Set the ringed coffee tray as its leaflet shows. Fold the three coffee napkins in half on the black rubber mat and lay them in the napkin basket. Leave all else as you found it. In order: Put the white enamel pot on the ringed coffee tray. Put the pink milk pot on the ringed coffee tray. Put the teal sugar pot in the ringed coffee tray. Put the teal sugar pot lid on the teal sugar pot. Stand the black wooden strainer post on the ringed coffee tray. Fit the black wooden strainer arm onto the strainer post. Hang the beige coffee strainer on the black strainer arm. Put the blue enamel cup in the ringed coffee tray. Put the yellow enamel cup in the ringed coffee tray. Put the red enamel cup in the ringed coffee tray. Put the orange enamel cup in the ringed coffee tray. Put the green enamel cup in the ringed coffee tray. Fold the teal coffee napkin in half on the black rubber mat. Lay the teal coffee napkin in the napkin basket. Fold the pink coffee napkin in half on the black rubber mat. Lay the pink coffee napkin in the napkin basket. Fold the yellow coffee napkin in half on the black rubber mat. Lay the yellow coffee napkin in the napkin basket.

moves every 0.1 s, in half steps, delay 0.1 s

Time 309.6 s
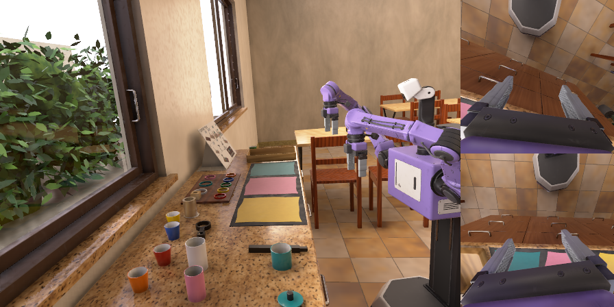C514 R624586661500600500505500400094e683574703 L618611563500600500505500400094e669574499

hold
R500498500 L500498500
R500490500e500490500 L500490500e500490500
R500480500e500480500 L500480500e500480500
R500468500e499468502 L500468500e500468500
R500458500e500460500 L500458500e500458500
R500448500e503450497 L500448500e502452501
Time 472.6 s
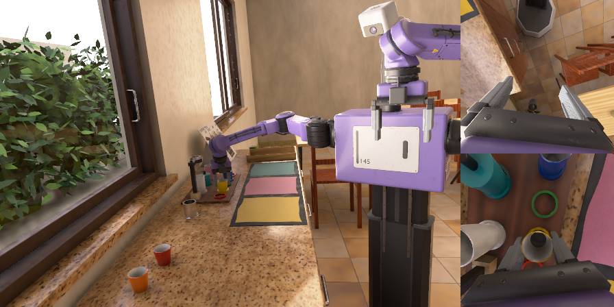C514 R476629620496597525598500518053e559560622 L593549430500600500577500436094e675511423

R500508500
hold
R499500502
hold
hold
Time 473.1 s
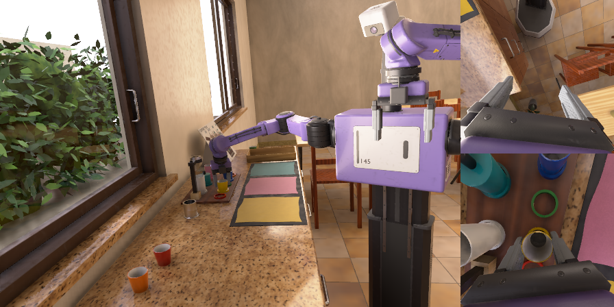C514 R476629620496597525598500518053e559560622 L593549430500600500577500436094e675511423

hold
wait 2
R502500501500500500520
hold
hold
R501500498
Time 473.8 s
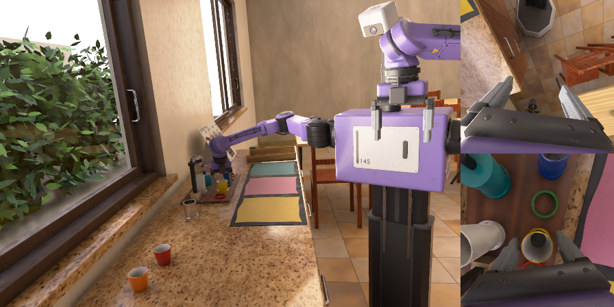C514 R476629621496597525598500518073e560560622 L593549430500600500577500436094e675511423

hold
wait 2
R500490500
R500476500
R500450500
R500430494
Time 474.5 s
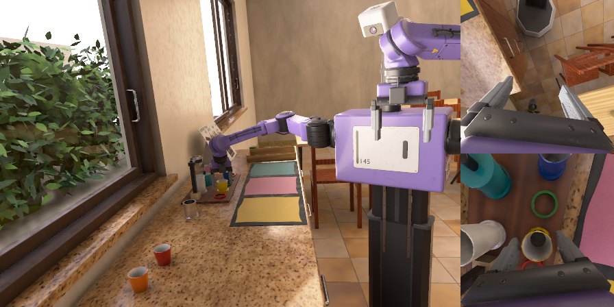C514 R476626621496597525598500518073e560559622 L593549430500600500577500436094e675511423

R497416476500492500500
R493416452502482501500
R488438424503470500500
R486468406503464500500
R482490395503460500500e468508491
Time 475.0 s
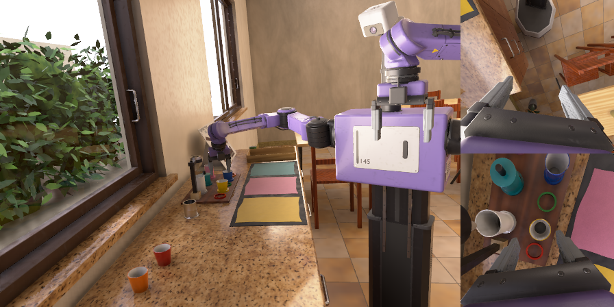C514 R475610611492596525595500530073e559554621 L593549430500600500577500436094e675511423

R482496395502460501500
R482498392502458501500
R484498392502458501507
R483498391503458503500
R480498391503460503500
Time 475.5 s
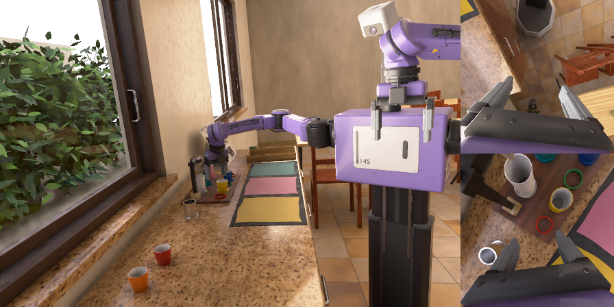C514 R471609589484596523582500557078e552556619 L593549430500600500577500436094e675511423

R477500391500460503500
R474500391500460503500
R471500389500458503500
R467500388502458504500
R463502387500458506500
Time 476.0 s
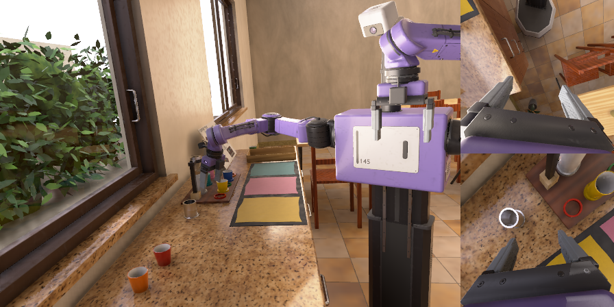C514 R465609561474595518557500582080e536559610 L593549430500600500577500436094e675511423

R460502387500460506500
R456504386500460506500
R453504386500460506500
R451504387500458506500
R451504387499460507500
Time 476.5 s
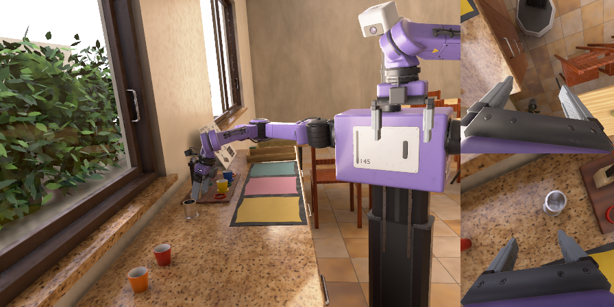C514 R455609535467594509528501596080e521562596 L593549430500600500577500436094e675511423

R449504388499460507500
R449504388499460507500
R450504386498460506500
R451504387499460507500
R451504387499460507500e470514412
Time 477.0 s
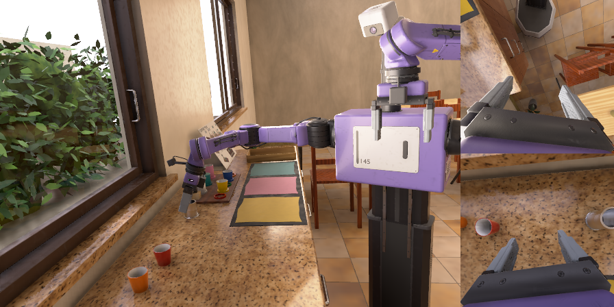C514 R444610509462593497496501600080e511564578 L593549430500600500577500436094e675511423

R450504389499460507500e473516406
R451506387499460507500e478518400
R450508389499460507500
R455520399499464507500
R462536415498470506500
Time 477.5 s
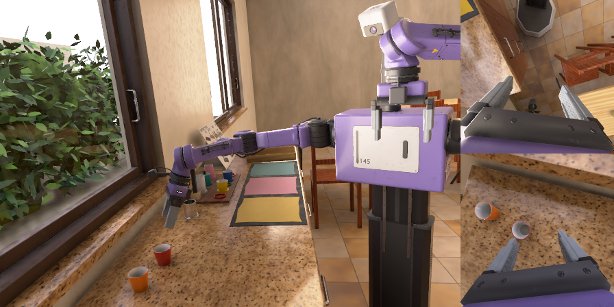C514 R433612483461591485465500594080e507567554 L593549430500600500577500436094e675511423

R476554445499480504500
R485564474
R494560495
R497552503
R499534502499500502500
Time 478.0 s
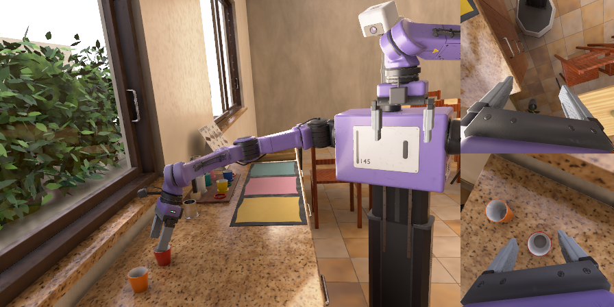C514 R428624474462590481454499589080e507571545 L593549430500600500577500436094e675511423

R499522502
R500510500
hold
hold
hold
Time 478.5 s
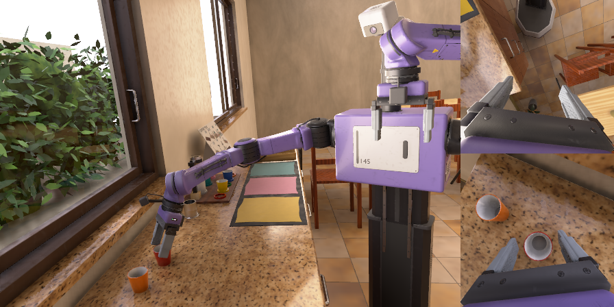C514 R428628474461590480454500589080e507572545 L593549430500600500577500436094e675511423

hold
R502508501
R502516501e503514503
R502520501
R501518498499498502500
R501512498
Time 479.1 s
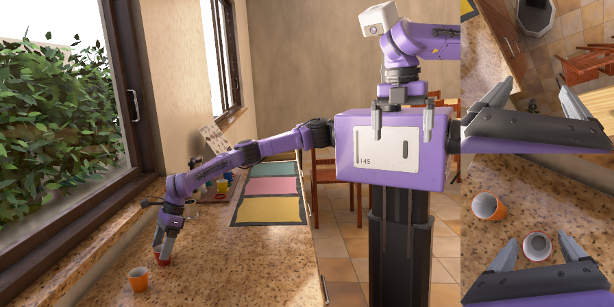C514 R428631474461590480454500589080e507574546 L593549430500600500577500436094e675511423

hold
hold
hold
R500500500498500499496
hold
R499498502500500500496
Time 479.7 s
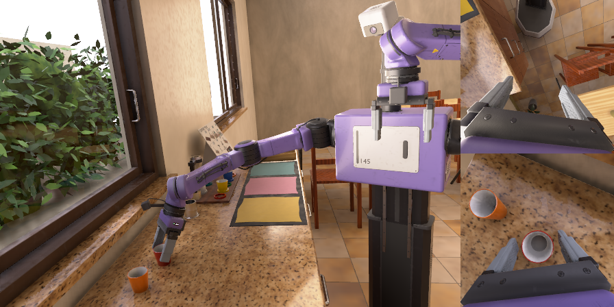C514 R429632474461590479454500589076e507575546 L593549430500600500577500436094e675511423

hold
R500498500500500500496
hold
R500500500500500500496
hold
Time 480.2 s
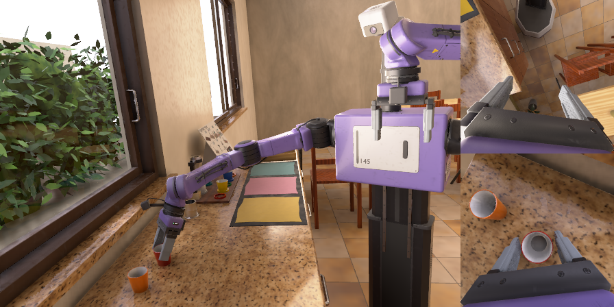C514 R429632474461590479454500589064e507574546 L593549430500600500577500436094e675511423

R500500500500500500496
hold
R501500498500500500496
hold
R502500501500500500496
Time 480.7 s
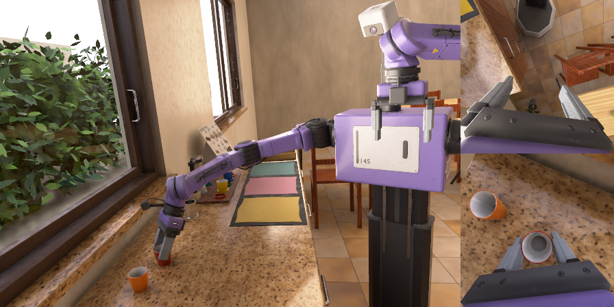C514 R429632474461590479454500589056e507575546 L593549430500600500577500436094e675511423

hold
R500500500500500500496
R500500500
R500500500500500500496
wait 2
R500490500
R500476500
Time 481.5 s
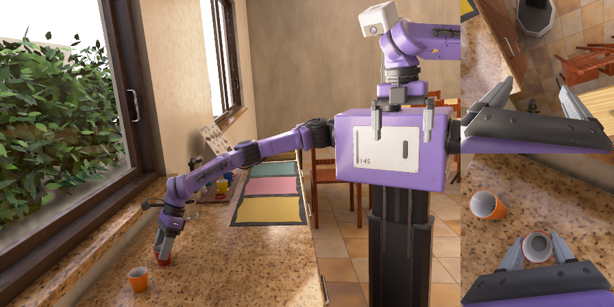C514 R429632474461590479454500589054e507574546 L593549430500600500577500436094e675511423

R500450500
R502430504500502500500
R505408512500506500500
R515402526500512500500e495472533
R527420552501522498500
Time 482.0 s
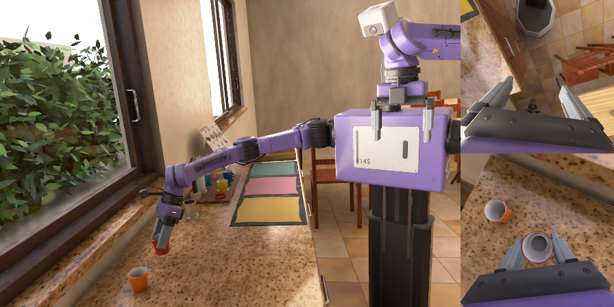C514 R429620475461590480455500589054e507570548 L593549430500600500577500436094e675511423

R536448575501532498500
R543474592501538498500
R546492597501540498500
R549500597501542498500
R547500596501542498500
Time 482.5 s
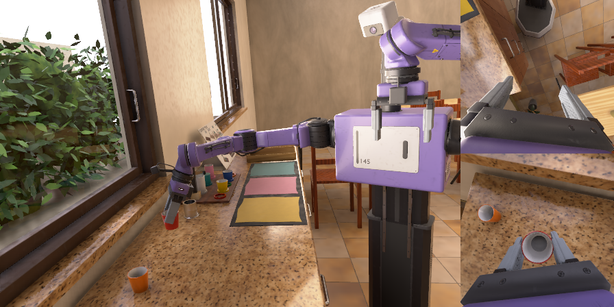C514 R438608493456590491480500598054e509565569 L593549430500600500577500436094e675511423

R547500596501542498500
R549500597501542498500
R549502597501542498500
R550502598501542498500
R549500597501540498500
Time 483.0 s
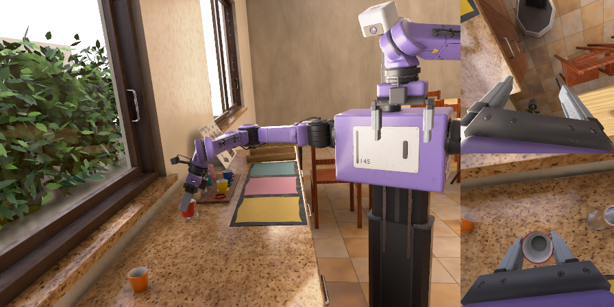C514 R449609515456590505513500599054e515563586 L593549430500600500577500436094e675511423

R549500597501540498500
R547502596501542498500
R546502597501542498500
R542502596501542498500e542490552 Le500500500
R537502598501542498500
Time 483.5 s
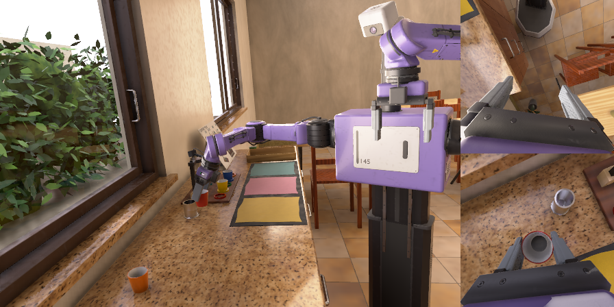C514 R459609536460590519543500590054e525563600 L593549430500600500577500436094e675511423

R535502598501542498500
R530502597500542500500
R527504597501542498500
R525504597501542498500
R520504596501542498500
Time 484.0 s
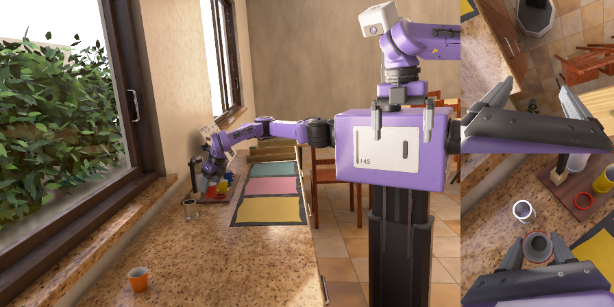C514 R466609558468590531570500572054e535560610 L593549430500600500577500436094e675511423

R517504597500542500500
R516504595500540500500
R516504595500540500500
R516504595500540500500
R514504594500540500500
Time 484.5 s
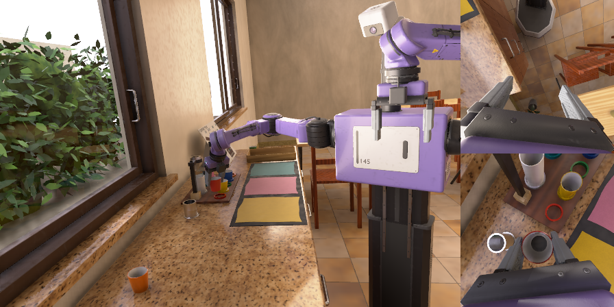C514 R470610580480590539589500546054e545558616 L593549430500600500577500436094e675511423

R514508588500538500500
R513514580503536500500
R509530563503528500500
R505544544502518501500
R502548525500508500500
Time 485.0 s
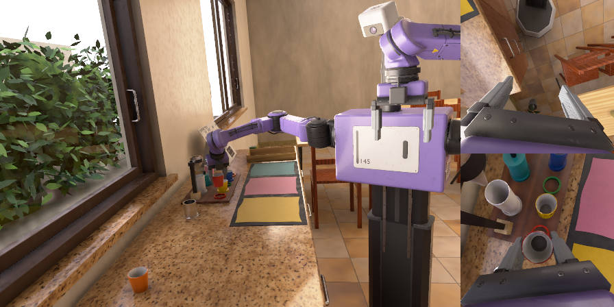C514 R473614599491590544598500520054e549557618 L593549430500600500577500436094e675511423

R500544513
R499532504
R499520502
R500510500
hold
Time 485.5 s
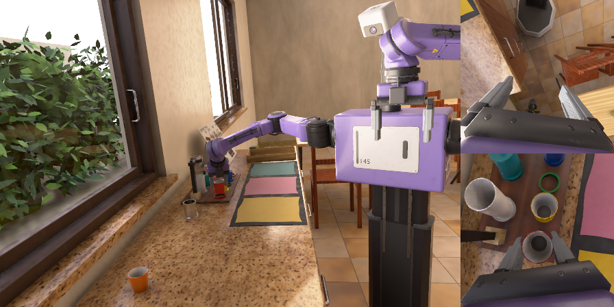C514 R473623601492590544598500518054e549558618 L593549430500600500577500436094e675511423

hold
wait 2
R500502500
R499506502499500502500
R497508503
R497510503
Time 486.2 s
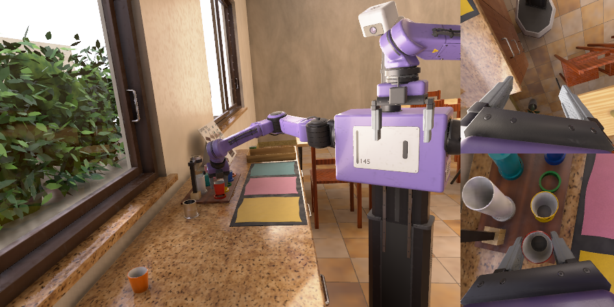C514 R473624601492590543598501518054e549559618 L593549430500600500577500436094e675511423

R499510502
R500510500
R500508500
R500508500
R500508500
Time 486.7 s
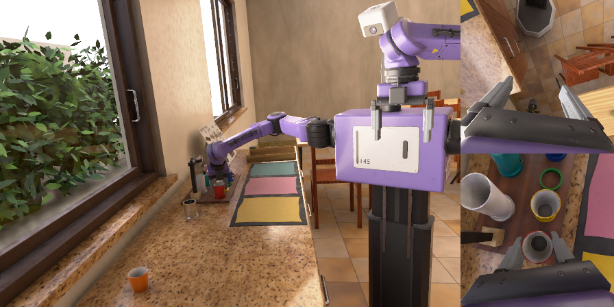C514 R472626602491590543598501518054e549559618 L593549430500600500577500436094e675511423

R500510500
R500510500
R501508498
R501508498
R501508498
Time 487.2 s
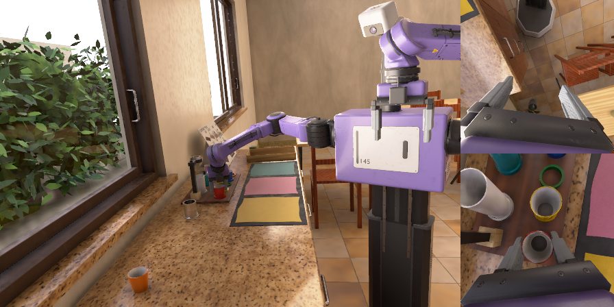C514 R472628601491590543598501518054e548559618 L593549430500600500577500436094e675511423

hold
R500500500
R499498502500500500500
R499498502500500500505
hold
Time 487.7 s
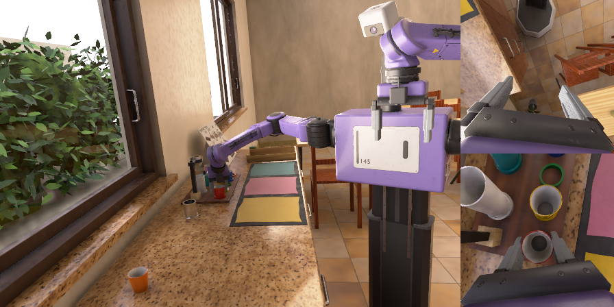C514 R472628601491590543598501518054e548559618 L593549430500600500577500436094e675511423

hold
hold
R502500501500500500518
hold
hold
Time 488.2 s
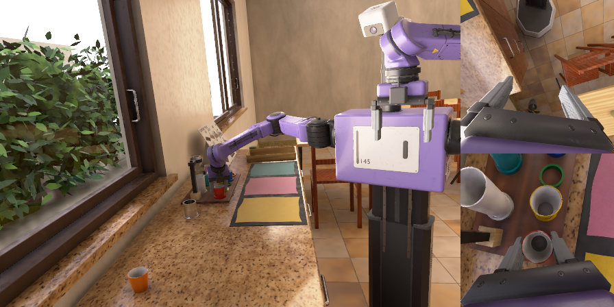C514 R472628602491590543598501518068e548559618 L593549430500600500577500436094e675511423

hold
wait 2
R501490498
R501476498
R501452498
R501432496502498501500
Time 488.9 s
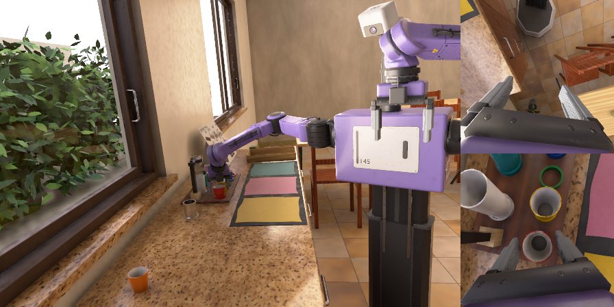C514 R472626601491590543598501518072e549559618 L593549430500600500577500436094e675511423

R500424479502486501500
R498430459502474501500
R497450445504466501500
R498470438504462501500
R496482436504460501500
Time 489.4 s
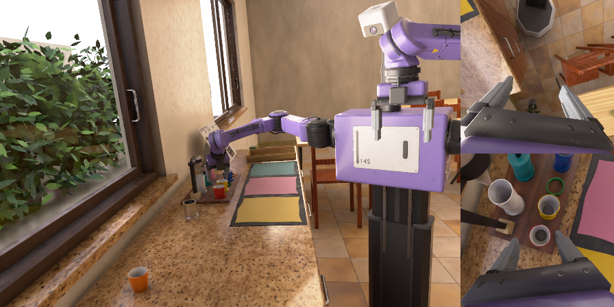C514 R472611594483589542594502534072e550557618 L593549430500600500577500436094e675511423

R496486436504460501510
R498486435504460501500
R498488435504460501500
R498488438504462501500
R498490443503464500500
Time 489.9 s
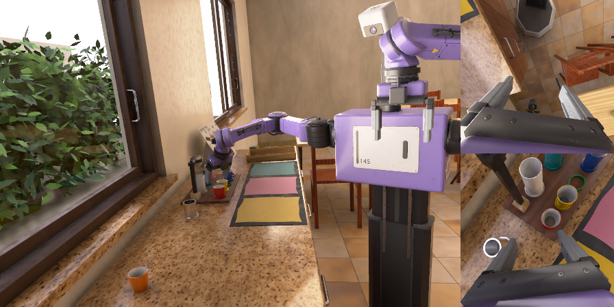C514 R471608579469587538579501562082e548559617 L593549430500600500577500436094e675511423

R499492452502470501500
R500492463502478501500
R500494476502484501500
R500496484500490500500
R499500492
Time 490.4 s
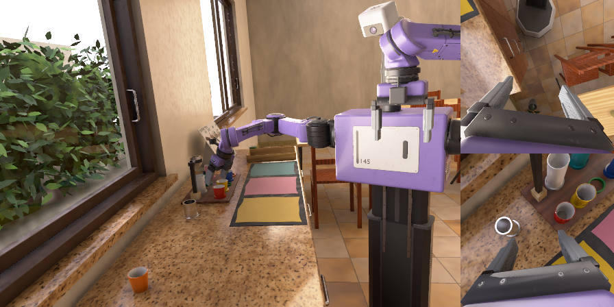C514 R471606570462586533565500576082e546560616 L593549430500600500577500436094e675511423

R500500497500498500500
hold
R500500500
hold
B500500501
B500500508
B500500521
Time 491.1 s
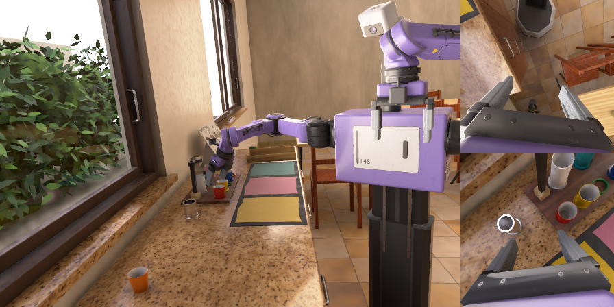C514 R471606569461586532564500577082e545560616 L593549430500600500577500436094e676511423

R500498497 L501500498 B500500536
R501498496 B500500549
R502498494 L504500495 B500500559
L504500498 B500500567
B500500572
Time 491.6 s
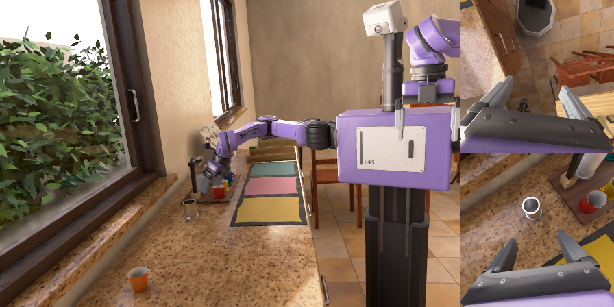C514 R466606540456586525550500587082e530560596 L610549423500600500587500450094e694511432

R501500498 B500500573
B500500571
B500500565
B500500557
R499500502 B500500546
